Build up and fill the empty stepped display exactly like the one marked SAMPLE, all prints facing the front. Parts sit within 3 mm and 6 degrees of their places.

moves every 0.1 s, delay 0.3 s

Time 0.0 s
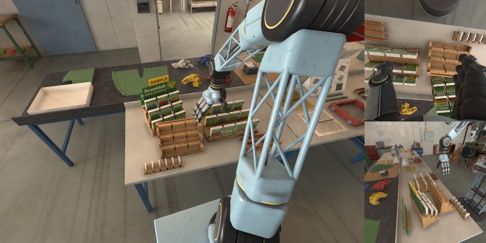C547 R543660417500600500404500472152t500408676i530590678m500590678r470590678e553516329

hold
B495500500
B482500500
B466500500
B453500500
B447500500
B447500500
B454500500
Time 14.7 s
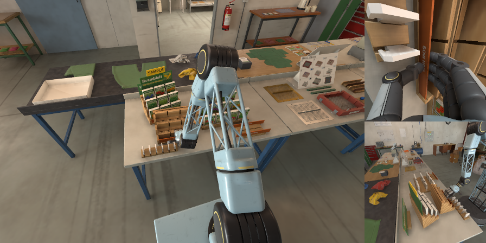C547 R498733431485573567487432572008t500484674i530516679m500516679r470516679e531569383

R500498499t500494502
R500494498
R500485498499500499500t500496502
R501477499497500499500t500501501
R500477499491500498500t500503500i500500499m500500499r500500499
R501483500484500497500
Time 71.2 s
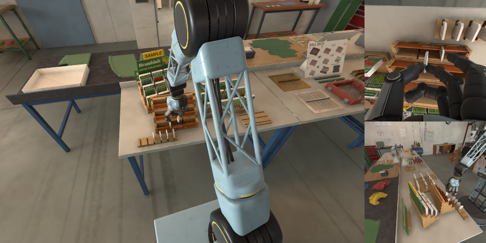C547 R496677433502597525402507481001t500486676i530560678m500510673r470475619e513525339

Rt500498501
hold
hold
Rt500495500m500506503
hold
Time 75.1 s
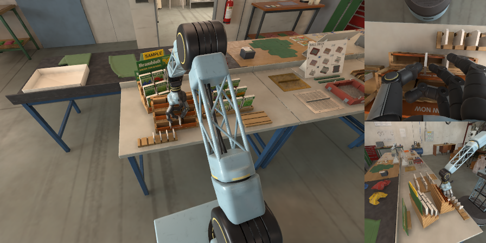C547 R497686437510597480403505478014t500481676i530560678m500518678r470475619e513547364

Rm500494498
Rm500494498
Rm500494498
Rm500494497
Rm500494497
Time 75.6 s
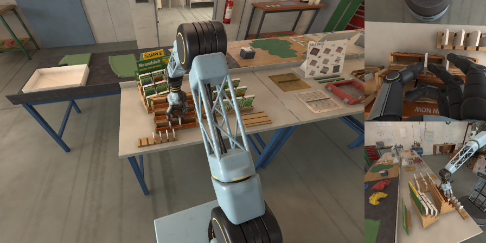C547 R497686438510597480402505478006t500485676i530560678m500514676r470475619e513547364

Rt500502499m500494497
Rm500495498
Rt500503498
Rt500504498
Rt500505498
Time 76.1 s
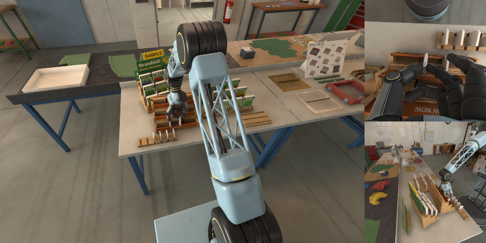C547 R497686438510597480402505478003t500484676i530560678m500510675r470475619e513547364

hold
R500498500
R500493498
R501488496
R501488495502500500500
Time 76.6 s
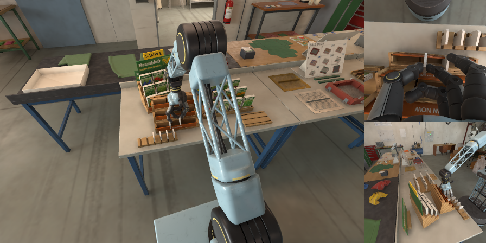C547 R497686437510597480402505478002t500485676i530560678m500510675r470475619e514547364

R501492496505500501500
R500496497508500501500
R500497497509500501500
R500497497510500502500
R501497498511499502500
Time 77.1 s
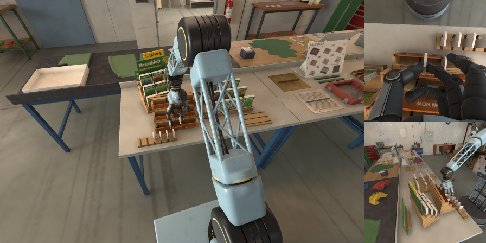C547 R497682436509599486402506479002t500485676i530560678m500510675r470475619e514541359

R501497497511499502500
R500498497511500502500
R500498497511500502500
R501497497510500501500
R500497497510500501500
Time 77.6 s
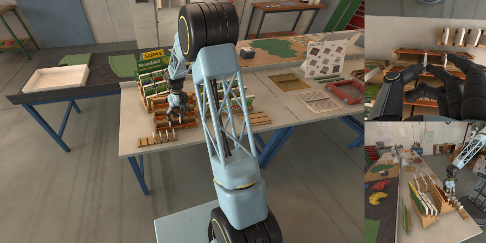C547 R497681435506600504402507479002t500485676i530560678m500510675r470475619e515533350

R500498498511500502500
R501498497511499502500
R501498497511499502500
R500499497509500501500
R501499498508500501500
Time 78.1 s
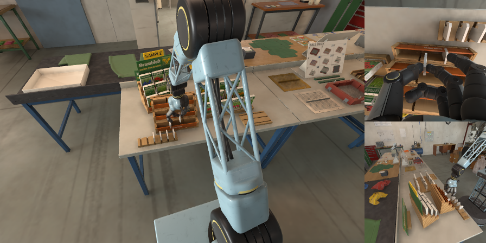C547 R497679434503597523402507481002t500485676i530560678m500510675r470475619e514527343

R500499499
hold
hold
hold
R506500501500501501500
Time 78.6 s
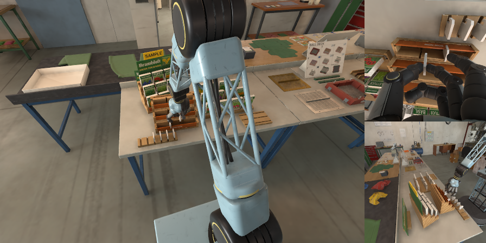C547 R497679434501594533402508481002t500485676i530560678m500510675r470475619e512525338

R512500502
R515500503500501502500
R514500502499501502500
R509501502
R504503501
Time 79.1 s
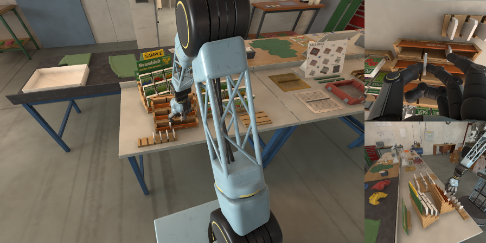C547 R501679434500594533402507482002t500485676i530560678m500510675r470475619e516524339

R500506500
R500508499
R500506500
hold
hold
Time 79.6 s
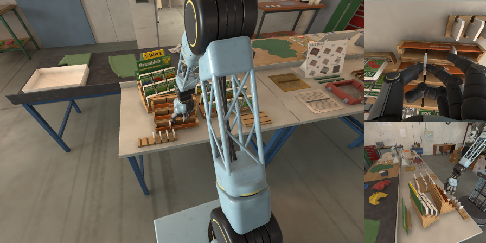C547 R503681435499595532402505483002t500485676i530560678m500510675r470475619e518525341

R500500500
R500501500
R500507501501500500500
R500512502502500501500
R500517501
R500517500500500500500
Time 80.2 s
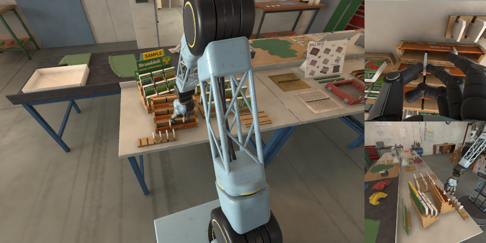C547 R503682435499595532402505483002t500485676i530560678m500510675r470475619e518526342

R500516499
R500516499499500499500
R501516499
R500515500
R500509501
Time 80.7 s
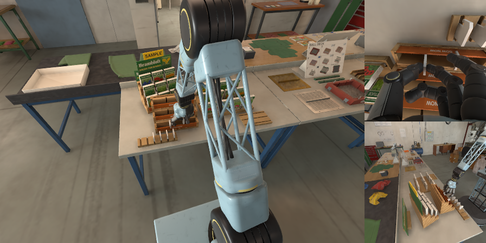C547 R503690435499594533402505483002t500485676i530560678m500511675r470475619e515531348

R500503501
hold
hold
Rt500497500m500503499
Rt500495500
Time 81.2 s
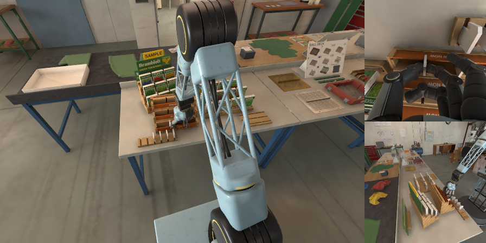C547 R503695435500594533402506483002t500485676i530560678m500510675r470475619e514533350

Rt500495500
Rt500497500m500503500
Rt500499500m500505502
Rt500501500m500503502
Rm500501501
Rm500500501
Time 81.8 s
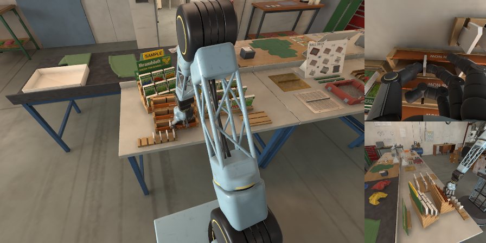C547 R503695435500594533402506483011t500480676i530560678m500514674r470475619e514533350

Rm500500501
hold
Rm500501501
Rm500501501
R500498500m500501501
R500488500m500501501
R498477498
R485474490499499500500
R471479481498499500500
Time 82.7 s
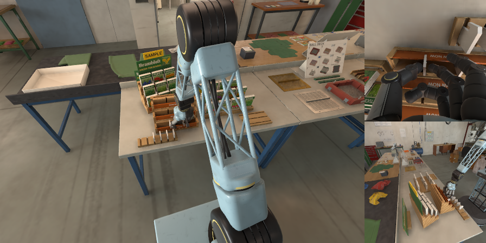C547 R503694435500594533402506483014t500482675i530560678m500518678r470475619e514532349

R460487475497499500500
R457493472e471495477
R457498471498499499500e468498479
R456499472498499499500e470499480
R456499472497500499500
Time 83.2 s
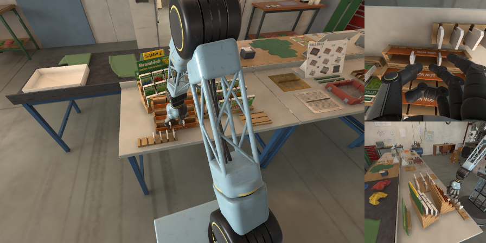C547 R489684426499595530402505481014t500482675i530560678m500519678r470475619e508526338

R457499472
R457500473498499500500
R461502475498499500500
R471507481498499500500
R481510488
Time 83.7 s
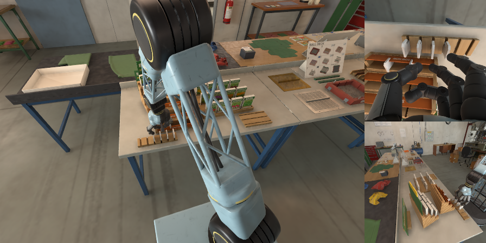C547 R466684411500596527402505480014t500482675i530560678m500519678r470475619e494526328

R491507494499500500500
R497502498499500500500
hold
R501500500
hold
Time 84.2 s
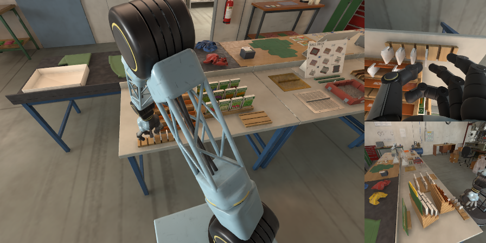C547 R457687406500597525402505479014t500482675i530560678m500519678r470475619e488527326

hold
R500505500
R500511501
R500515501
R501515501
R501514500
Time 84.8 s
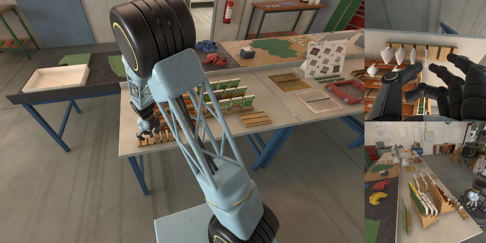C547 R457688406500597525402505479014t500482675i530560678m500519678r470475619e488529328

R501512500
R500508500
hold
hold
hold
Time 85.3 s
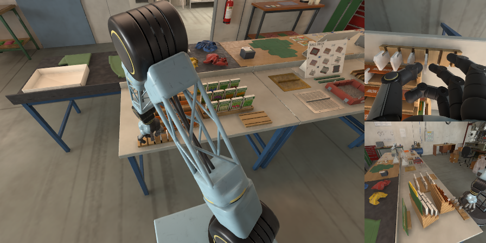C547 R457695406500597524402505479014t500482675i530560678m500519678r470475619e485532331

hold
Rt500504500m500497500
Rm500494498
Rm500494498
Rm500494497
Rm500494497
Rm500494497
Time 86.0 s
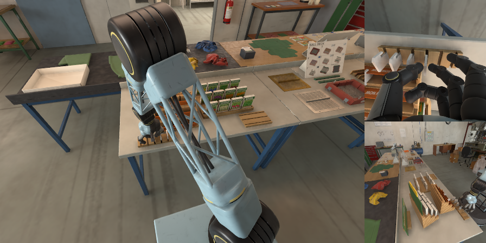C547 R457696406500597525402505479007t500484675i530560678m500515677r470475619e485532331

Rt500501501m500494497
Rm500494497
Rt500503500
Rt500504499
Rt500505498
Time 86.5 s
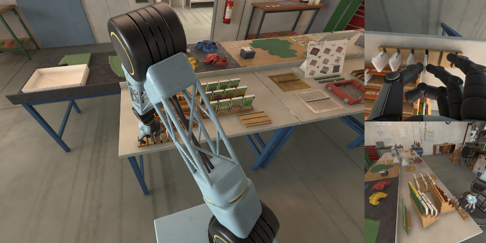C547 R457696406500597525402505479003t500484676i530560678m500510674r470475619e485532331

hold
R500498500
R500487500
R501474501
R505462506
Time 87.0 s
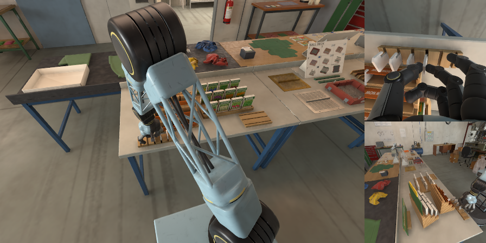C547 R457696406500597525402505479002t500485677i530560678m500510674r470475619e485532331

R510456513
R516458523
R522464531500500499500e521490499
R526473538500501499500
R528478540500501499500
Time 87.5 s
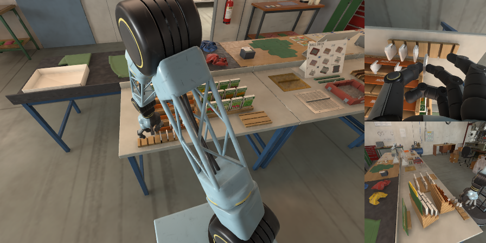C547 R460680409500597525402505479002t500485677i530560678m500510674r470475619e496523326

R531481541500501499500
R531482542
R528484541501501499500
R526487538
R521496528
